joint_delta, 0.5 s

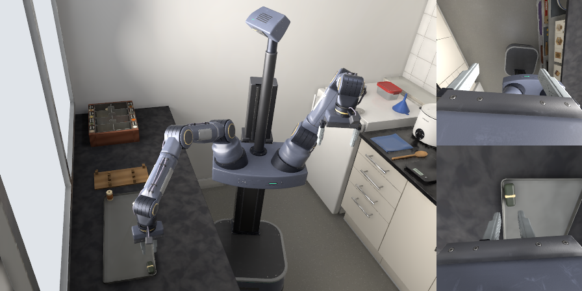R joints 24 58 -1 47 -19 67 -37, 601 -460 93, 0 0 -100, 33 -94 0, 31. L joints -19 15 3 61 -21 111 15, 428 210 516, 0 0 -100, 0 -100 0, 110. Torso joints 563. Base. Camera 1583 -233 1248, -83 1 -56, -2 100 5

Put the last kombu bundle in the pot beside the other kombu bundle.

B524508500
